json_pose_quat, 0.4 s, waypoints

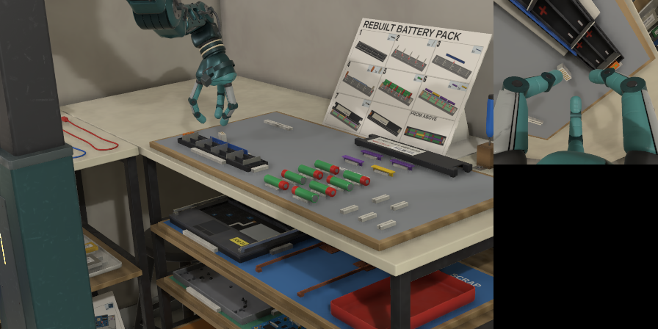R 469 288 78, -4 13 -99, -19 97 14, 43, tips 0 -30 152, 26 15 152, -26 15 153. Base. Camera -549 -1343 594, 53 79 -32, 81 -58 -6
{"arm": {"position": [0.469, 0.288, 0.078], "rotation": [0.015, 0.098, -0.993, -0.067], "gripper": 0.043, "thumb": [0.000, -0.030, 0.152], "index": [0.026, 0.015, 0.152], "middle": [-0.026, 0.015, 0.153]}, "base": [0.000, 0.000, 0.000]}

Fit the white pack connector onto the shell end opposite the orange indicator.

{"arm": {"position": [0.484, 0.281, 0.074], "rotation": [0.014, 0.450, -0.892, -0.043]}}
